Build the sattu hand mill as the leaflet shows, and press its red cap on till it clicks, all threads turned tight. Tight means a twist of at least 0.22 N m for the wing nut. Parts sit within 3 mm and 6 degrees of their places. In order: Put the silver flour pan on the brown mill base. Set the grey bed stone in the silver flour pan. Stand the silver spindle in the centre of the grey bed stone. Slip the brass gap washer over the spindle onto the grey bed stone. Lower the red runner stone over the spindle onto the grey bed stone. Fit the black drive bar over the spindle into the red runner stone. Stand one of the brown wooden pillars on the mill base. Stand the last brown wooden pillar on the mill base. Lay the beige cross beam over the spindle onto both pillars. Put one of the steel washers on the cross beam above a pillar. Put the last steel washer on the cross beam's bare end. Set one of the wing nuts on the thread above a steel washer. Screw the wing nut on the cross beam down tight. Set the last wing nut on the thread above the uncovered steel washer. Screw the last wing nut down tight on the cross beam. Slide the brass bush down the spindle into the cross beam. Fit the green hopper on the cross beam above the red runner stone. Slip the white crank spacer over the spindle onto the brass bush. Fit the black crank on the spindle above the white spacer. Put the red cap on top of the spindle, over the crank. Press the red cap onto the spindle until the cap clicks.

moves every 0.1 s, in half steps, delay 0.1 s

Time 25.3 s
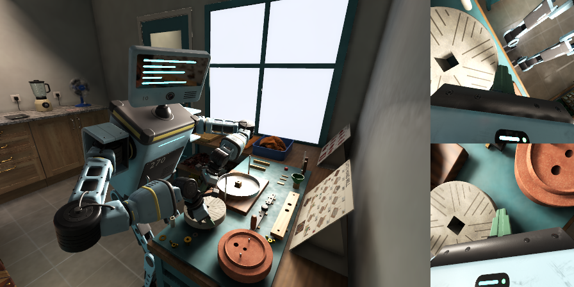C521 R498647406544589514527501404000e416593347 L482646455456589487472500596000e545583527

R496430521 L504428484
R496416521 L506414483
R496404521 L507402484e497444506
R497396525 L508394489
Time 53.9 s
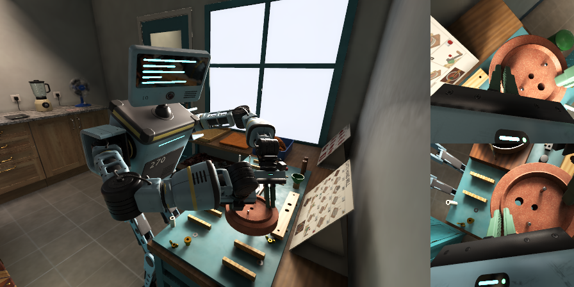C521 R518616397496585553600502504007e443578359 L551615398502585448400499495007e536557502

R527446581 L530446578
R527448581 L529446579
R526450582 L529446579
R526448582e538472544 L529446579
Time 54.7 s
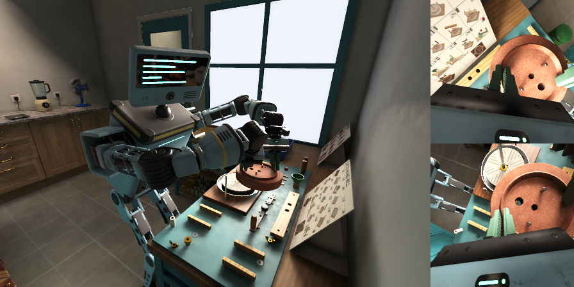C521 R530597433496585552600502504007e461566377 L564597433501585448400499495007e539548536

R527458583e538478569 L530456583
R527464583e534482573 L529462582
R523480573e528490565 L526478573
R519498561e521498552 L521496558
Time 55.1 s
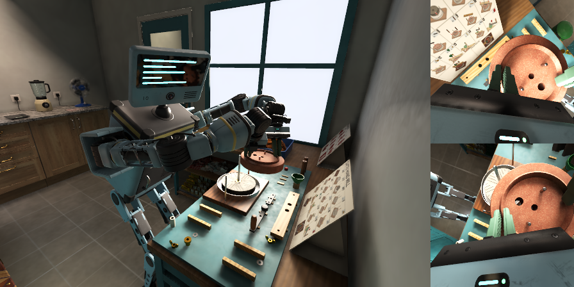C521 R537590451496585552600502504007e470562393 L570589452502585448400499495007e538549551

R510510535e514504528 L514508534
R503514514e504508507 L507512513
R499508501e501508499 L501506501
Re500500497
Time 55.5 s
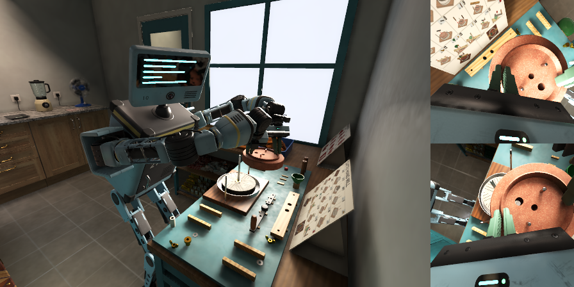C521 R540593460496585552600502504007e473563400 L573593461501585448400499495007e537552558

hold
hold
R489492509 L490488507
R477492520 L480488517
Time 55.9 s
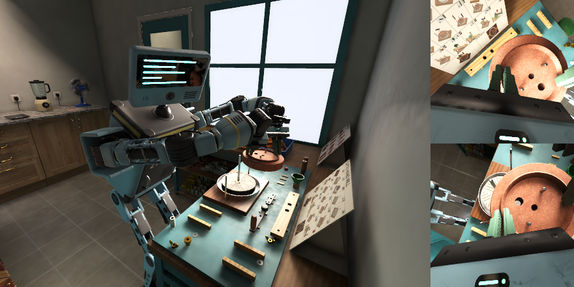C521 R540593460496585552600501504007e473563400 L573593461501585448400499495007e537552558

R463492534501498496500 L468488533497498494500
R455492545 L456488544
R449492551501496496500 L452488551497500494500
R448492552 L452488551e478526559
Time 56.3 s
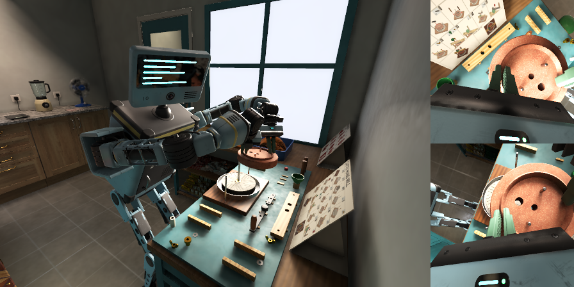C521 R533594467498585552600500504007e471563397 L567594468503585448400500495007e534554567

R449494551501498496500 L451488550499500496500e478532557
R451494550 L453490550497500494500e473534558
R453494544 L458490545e473528550
R459492538503496497500 L465490538
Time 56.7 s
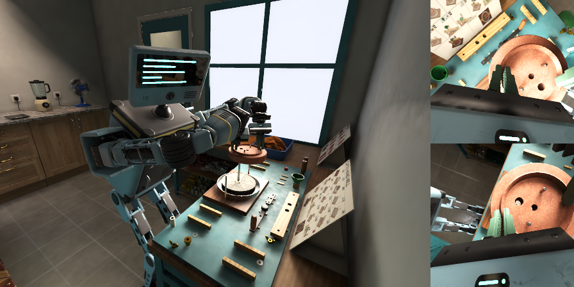C521 R523595479499585552600498504007e470561395 L556594479504585448400502495007e528560580

R470492527 L475488526497500494500
R480492517503498497500 L483488517
R489492509 L493490507499498496500
R496492501501498499500 L499490501
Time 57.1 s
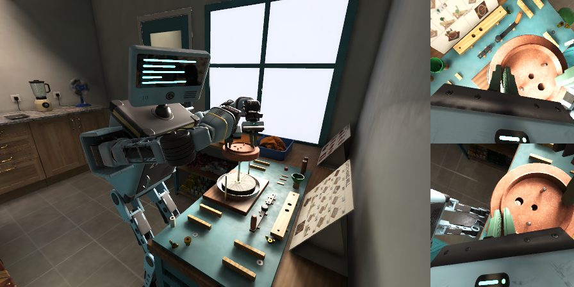C521 R516595486500585552600497504007e470560396 L550594486505585448400503495007e524564587

hold
hold
R499494499 L503492497499500496500
R501498499 L503494497
R500496497503498497500
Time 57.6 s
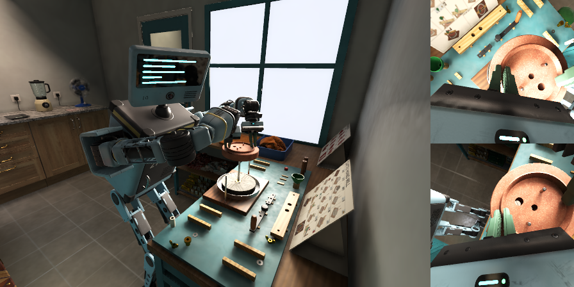C521 R516595486500585552600497504007e470560396 L550594486504585448400503496007e524564587

R499494499 L501492499
R499498499 L501496499
R499504499501498499500 L501502499
R499508499 L501504499
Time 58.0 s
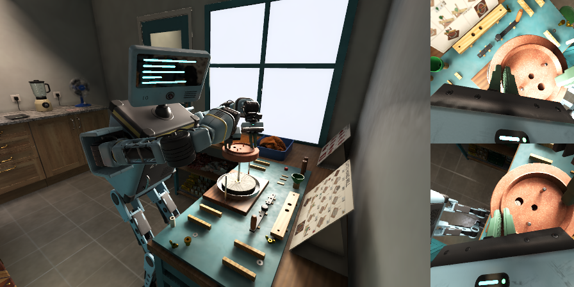C521 R516597486501585552600497504007e470561395 L550595486505585448400503496007e524564587

R499506499 L501504499
R499500499
L500492497
hold
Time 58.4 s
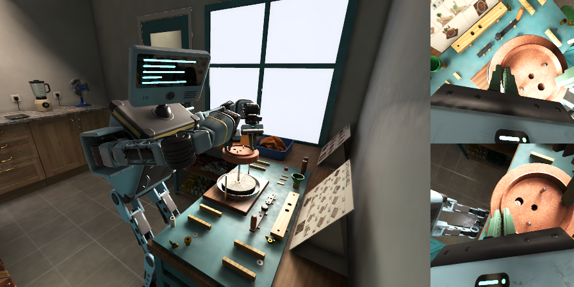C521 R516599486500585552600497504007e471562395 L550598486505585448400503496007e524565588

hold
R499508499e500502494 L500506497
R499528499e500514494 L500524497e499506501
R499542499e501524493 L501538499e499514504
R500546500e501528493 L501540499
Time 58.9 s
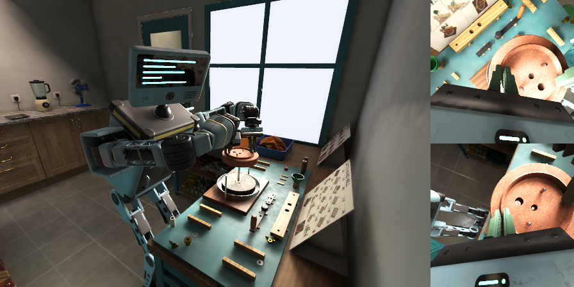C521 R516604486501585552600497504007e471564395 L550603486505585448400503496007e524567588

R497552500e503534494 L500546500
R497552500e503528497 L499546499
R499550499e500528494 L499546499
R499548499e503528500 L499544499
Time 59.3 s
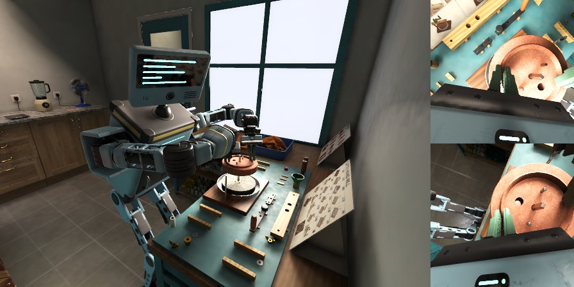C521 R516617486501585552600497504007e471570394 L550615486505585448400504496007e524570589

R499538499e501524499 L500534497
R499526501e500522497 L499524499
R497512500e501512501 L499508499
Re500502500
